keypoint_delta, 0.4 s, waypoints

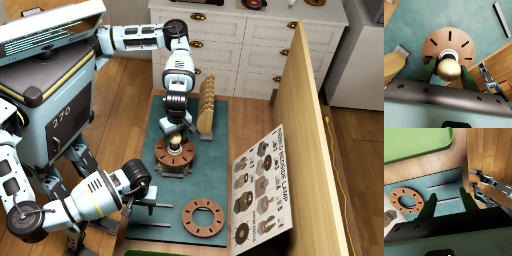R -116 1121 640, 1 100 1, -100 1 7, 56. L -10 1114 945, 0 100 1, -86 0 -51, 58. Base. Camera 1282, 4 74 67, 100 -5 0

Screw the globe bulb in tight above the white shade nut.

R500500500 L500499500534500468467500529 B500500500
